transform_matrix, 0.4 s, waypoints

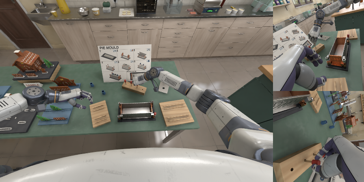R 630 -35 88, 45 7 -89, -17 99 0, 4, tips 15 31 125, 16 57 126, 7 43 74, -10 40 66, -21 39 59. L 413 261 199, -14 -45 -88, -60 75 -28, 33, tips 15 -23 124, 24 -71 125, 6 -71 125, -10 -40 66, -21 -39 60. Base. Head -3 55. Camera 122 -4 724, 57 -3 -82, -5 -100 0
right matrix: -0.878 -0.169 0.448 0.630 -0.152 0.986 0.073 -0.035 -0.454 -0.004 -0.891 0.088; gripper: 0.004; thumb: 0.015 0.031 0.125; index: 0.016 0.057 0.126; middle: 0.007 0.043 0.074; ring: -0.010 0.040 0.066; little: -0.021 0.039 0.059
left matrix: -0.787 -0.602 -0.136 0.413 -0.494 0.747 -0.446 0.261 0.370 -0.284 -0.885 0.199; gripper: 0.033; thumb: 0.015 -0.023 0.124; index: 0.024 -0.071 0.125; middle: 0.006 -0.071 0.125; ring: -0.010 -0.040 0.066; little: -0.021 -0.039 0.060
base: 0.000 0.000 0.000
head: -0.051 0.961

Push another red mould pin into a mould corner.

right matrix: -0.878 -0.169 0.448 0.630 -0.152 0.986 0.073 -0.035 -0.454 -0.004 -0.891 0.096; gripper: 0.000; thumb: 0.016 0.042 0.121; index: 0.018 0.047 0.122; middle: 0.007 0.043 0.068; ring: -0.010 0.040 0.061; little: -0.020 0.040 0.055
left thumb: 0.014 -0.023 0.124; little: -0.021 -0.039 0.059
head: -0.052 0.961
